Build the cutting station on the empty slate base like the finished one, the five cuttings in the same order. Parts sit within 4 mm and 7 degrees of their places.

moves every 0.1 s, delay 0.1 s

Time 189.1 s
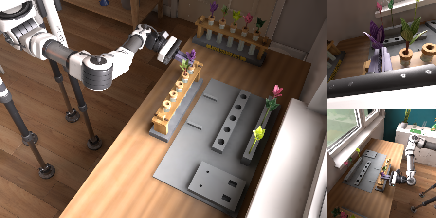C553 R532735480586524455454499411005e451691427

R500501500
hold
hold
hold
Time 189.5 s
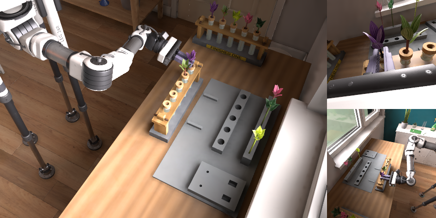C553 R532735480586524455454500411018e451692427

hold
hold
hold
hold
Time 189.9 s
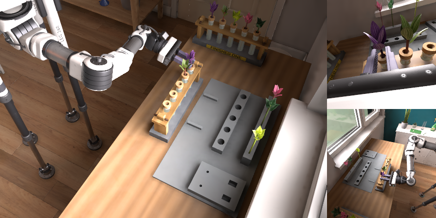C553 R532735480586524455454500411020e451692427

R490498505
R479495508500500501480e500495500
R468490505e496492494
R462486496500500501500e490490487
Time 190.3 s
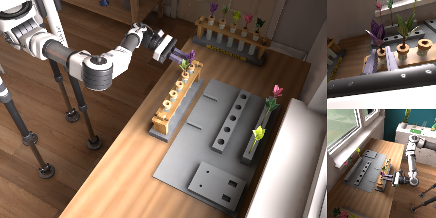C553 R526734482586525455454499411020e451691427

R465483478501500501500e478486474
R473480461501500501500e465481463
R479481452501501502500e456479458
R483482450501501503500e450479459
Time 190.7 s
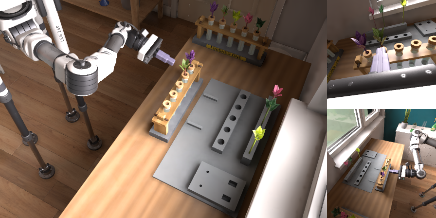C553 R512727471586527456454500411000e442685416

R491484449501500503500e446481463
R501487448501500503500e448484470
R514493449502501504500e458488479
R525497453502501504520e471493487
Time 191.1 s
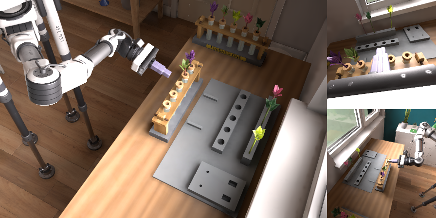C553 R509720449584532456454499411000e419677401

R534501459502500504500e485497494
R540504463502500504500e498501499
R543506467502500504500e507504502
R544507469502500504500e513504505
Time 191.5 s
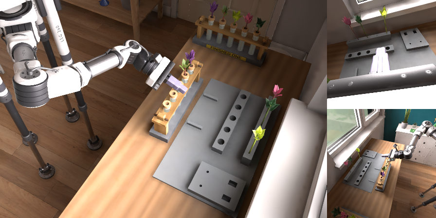C553 R524721430581539456453499412003e412675397

R545508470503500504500e517506507
R545508471503500504500e519507508
R544510471502501504500e523508511
R544512472501501503500e525509513
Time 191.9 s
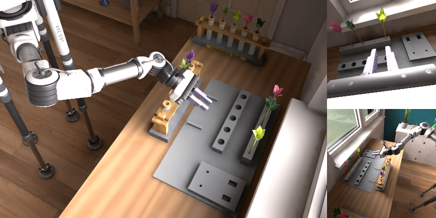C553 R541724418579544458453500412020e418677400

R543515473501500503500e527511515
R541517474502500503500e527515516
R539522477e528519518
R536526481501500501500
